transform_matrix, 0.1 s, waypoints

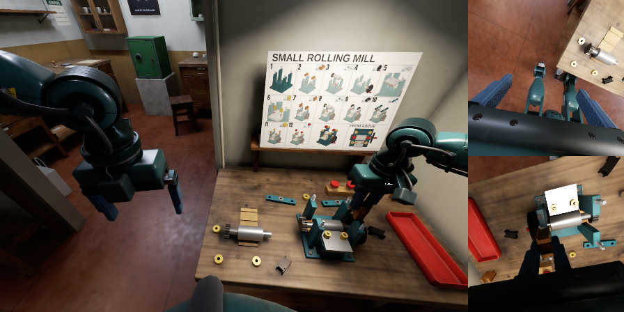R 356 -374 167, 0 0 -100, 21 98 0, 21. L 330 130 270, -1 0 -100, 0 -100 0, 110. Base. Camera 115 -11 550, 78 -9 -61, -12 -99 0
right matrix: -0.979 0.206 0.002 0.356 0.206 0.979 0.001 -0.374 -0.002 0.001 -1.000 0.167; gripper: 0.021
left matrix: 1.000 0.000 -0.006 0.330 0.000 -1.000 -0.003 0.130 -0.006 0.003 -1.000 0.270; gripper: 0.110
base: 0.000 0.000 0.000

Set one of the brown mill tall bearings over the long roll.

right matrix: -0.979 0.206 0.002 0.356 0.206 0.979 0.000 -0.374 -0.002 0.001 -1.000 0.164; gripper: 0.000
left matrix: 1.000 0.000 0.002 0.330 0.000 -1.000 0.001 0.130 0.002 -0.001 -1.000 0.270
